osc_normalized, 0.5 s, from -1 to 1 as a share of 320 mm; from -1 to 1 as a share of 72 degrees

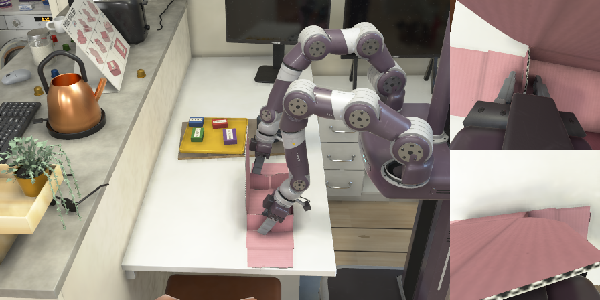R 477 -84 85, 23 14 -96, 5 -99 -14, 0. L 451 132 20, 50 1 -87, 1 -100 0, 40. Base. Camera 409 1380 1164, 10 -82 -56, -100 -8 -5

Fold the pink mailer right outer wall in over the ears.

[-0.002, 0.002, 0.001, 0.000, 0.000, 0.000, 1.00, -0.002, 0.005, -0.002, -0.001, -0.007, 0.000, 1.00, 0.000, 0.000, 0.000]
